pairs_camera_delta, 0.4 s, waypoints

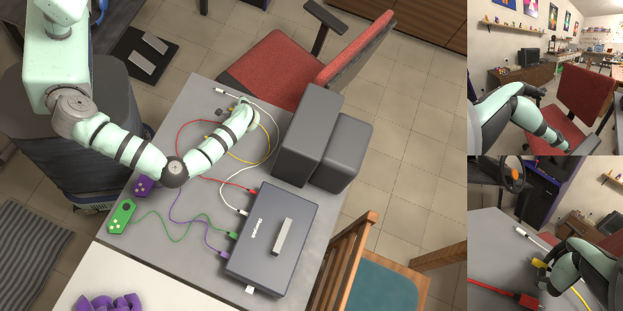R 6 -156 1457, -31 26 91, 38 -85 37, 2, tips 15 28 90, 15 49 92, 6 37 56. L -119 -593 1406, 41 83 38, -82 52 -23, 81, tips 13 10 103, 18 -89 104, 3 -89 105. Base. Camera 1305, 5 -39 -92

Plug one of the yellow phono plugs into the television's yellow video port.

R: position x=+14 y=+19 z=-17 rotation rx=-7.6 ry=+2.3 rz=-30.5 grip=-2 thumb thumb_x=+1 thumb_y=+5 thumb_z=-2 index index_x=+1 index_y=-5 index_z=-2 middle middle_x=+0 middle_y=+0 middle_z=-2 | L: position x=+0 y=+0 z=+0 | base forward=+0 left=+0 turn_left=+0.0
